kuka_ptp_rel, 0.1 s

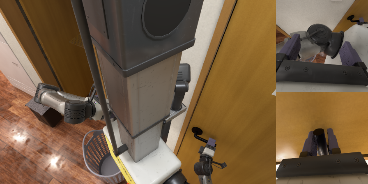R joints 10 37 -46 131 -32 -36 -29, 446 -99 950, 89 45 0, 0 0 -100, 27. L joints 74 135 51 139 -13 97 -111, -17 220 1316, 79 16 -59, 19 -98 -2, 94. Torso joints 327. Base. Camera -168 -252 1957, 36 55 -76, 83 -56 -1

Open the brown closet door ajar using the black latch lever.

R: GRIP(0.0)
